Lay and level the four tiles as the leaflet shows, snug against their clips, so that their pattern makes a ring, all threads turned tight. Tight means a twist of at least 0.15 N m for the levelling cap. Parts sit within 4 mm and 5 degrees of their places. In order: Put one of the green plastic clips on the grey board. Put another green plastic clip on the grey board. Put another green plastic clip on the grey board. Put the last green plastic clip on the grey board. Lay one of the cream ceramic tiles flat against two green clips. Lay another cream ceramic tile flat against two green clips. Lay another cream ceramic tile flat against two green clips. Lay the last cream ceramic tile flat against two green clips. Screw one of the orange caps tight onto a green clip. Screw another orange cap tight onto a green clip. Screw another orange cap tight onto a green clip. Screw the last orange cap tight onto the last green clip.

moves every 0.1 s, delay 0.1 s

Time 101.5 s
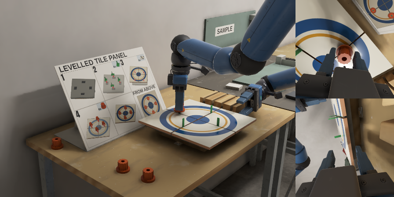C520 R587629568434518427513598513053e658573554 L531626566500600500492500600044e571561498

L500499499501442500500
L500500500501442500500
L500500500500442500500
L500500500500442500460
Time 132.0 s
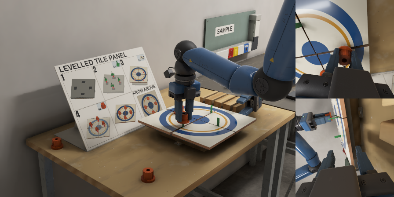C520 R587629568434518427513598513053e658573554 L532626536500600500409500459028e582572474

L499502500500547500500
L499502500500556500500
L499502500500559500500
L499502500500559500500
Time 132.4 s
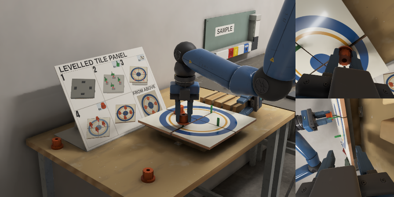C520 R588629568434518427513598513053e658573554 L532626536500600500404500527028e581572474

L500502501500559500500
L500502501500559500500
L500502501501559500500
L500502501501559500500
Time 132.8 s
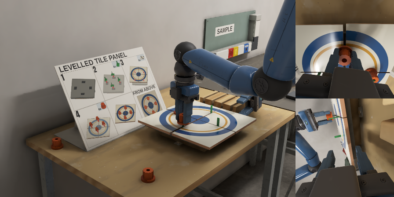C520 R588629568434518427513598513053e658573554 L531626536500600500461500592028e581572474

L500502501500560500500
L500502501500560500500
L500502501501559500500
L500502501501559500500
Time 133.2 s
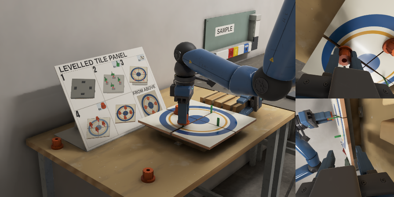C520 R588629568434518427513598513053e658573554 L531626536500600500548500588028e581572474

L500502501500559500500
L500502501500559500500
L500502500500559500500
L500502500500559500500
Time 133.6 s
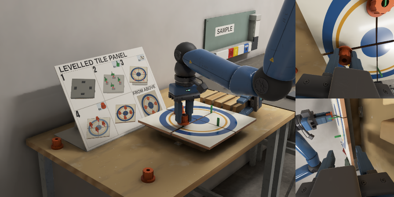C520 R588629568434518427513598513053e658573554 L532627536500600500598500518028e582572474

L500502500500559500500
L500502500500559499500
L500502500500559500500
L500502500500559500500
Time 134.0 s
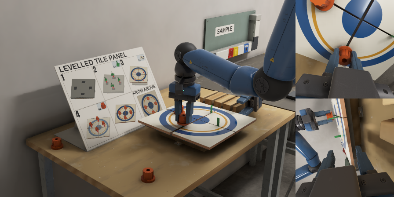C520 R588629568434518427513598513053e658573554 L532627536500600500575500434028e582572474

L500502500500559500500
L500502500500560500500
L500502500500559500500
L500502500500559500500
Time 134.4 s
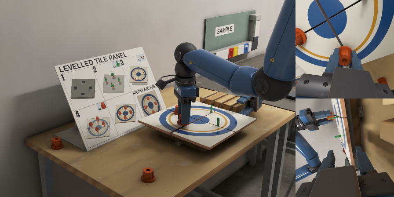C520 R588629568434518427513598513053e658573554 L532627536500600500495500400028e582572474

L500502500500555500500
L499502500500535500500
hold
hold
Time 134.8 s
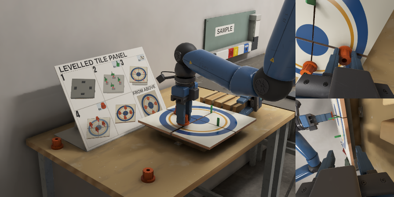C520 R588629568434518427513598513053e658573554 L532627536500600500437500422028e582572474

hold
L500502500500501500516
L500502500500498500500
L500501500500477500500
L499500500500454500500
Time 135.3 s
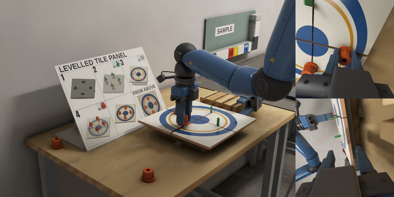C520 R588629568434518427513598513053e658573554 L532627536500600500448500414029e582572474

L499499500499444500500
L500497500499442500500
L501497500500441500500
L500497500500441500500
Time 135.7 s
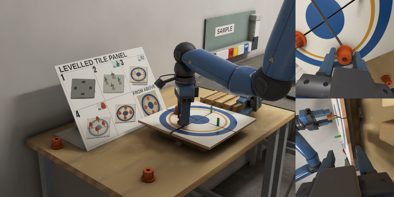C520 R587629568434518427513598513053e658573554 L532626536500600500533500406044e581572474

L500498500500442500500
L500499500500442500500
L500500500500442500500
L500500500500441500500
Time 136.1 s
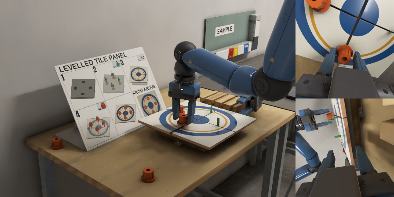C520 R587629568434518427513598513053e658573554 L532626536500600500594500467044e581572474

L500500500500442500500
L500500500500442500500
L500500500499441500500
L500500500500441500500
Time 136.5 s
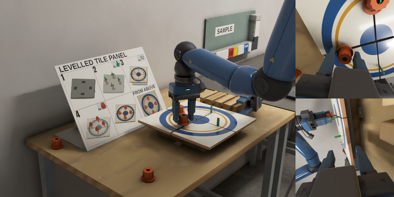C520 R587629568434518427513598513053e658573554 L532626536500600500585500553044e581572474

L500499500500442500500
L500499499500442500500
L500500500500442500500
L500500500500442500500
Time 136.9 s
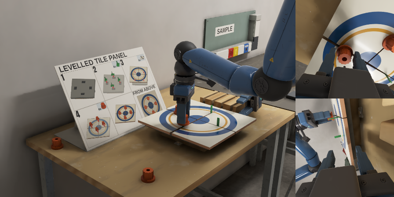C520 R587629568434518427513598513053e658573554 L531626536500600500512500599044e581572474

L500500500500441500500
L500500500500442500500
L500500500500442500500
L500499500500442500500
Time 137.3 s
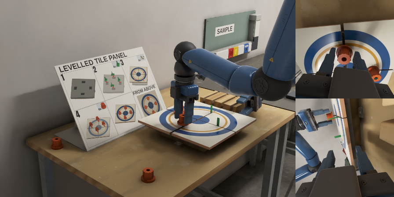C520 R587629568434518427513598513053e658573554 L531626536500600500430500572044e581572474

L501499500500442500500
L501500500500442500460
L500500500500442500460
L500500500500445501460
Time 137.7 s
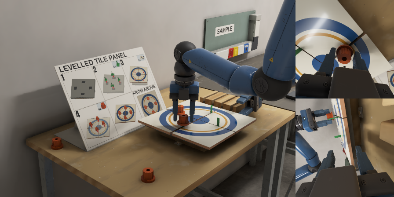C520 R587629568434518427513598513053e658573554 L532626536501600500400501491035e581572474

L500500500500466501465
L500500500500489500500
hold
hold
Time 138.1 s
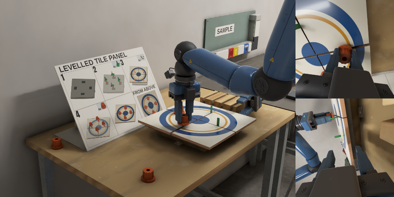C520 R588629568434518427513598513053e658573554 L532626536500600500408500461028e581572474

hold
hold
L500500500500525500500
L500500500500549500500
L500500500500557500500
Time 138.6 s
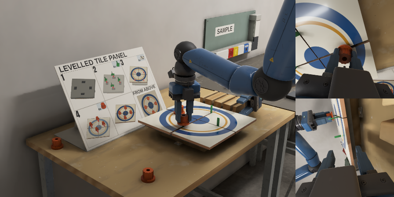C520 R587629568434518427513598513053e658573554 L532626536500600500400500497028e581572474

L500500499500558500500
L500500499500558500500
L499500500500558500500
L499500500500559500500
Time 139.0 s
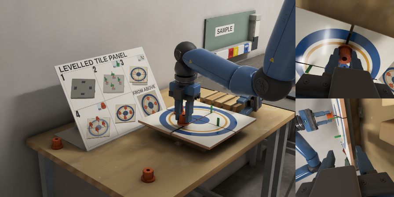C520 R588629568434518427513598513053e658573554 L532626536500600500435500576028e581572474

L499500500500559500500
L499500500500558500500
L499500500500558500500
L500500500501558501500
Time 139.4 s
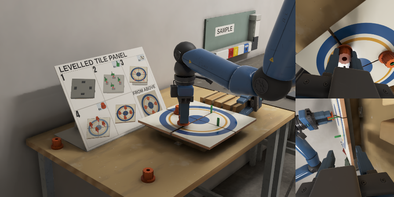C520 R588629568434518427513598513053e658573554 L532626536501600500519500598028e581572474

L500500500501558501500
L499500500500559500500
L499500501500559500500
L500500501500558501500
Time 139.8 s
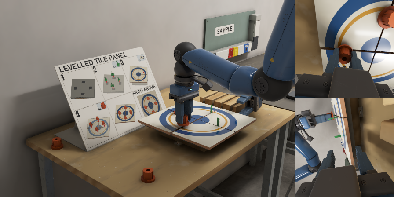C520 R588629568434518427513598513053e658573554 L532626536501600500589499546028e581572474

L500500501501558501500
L500500501501558500500
L499500500500558500500
L499500500500558500500
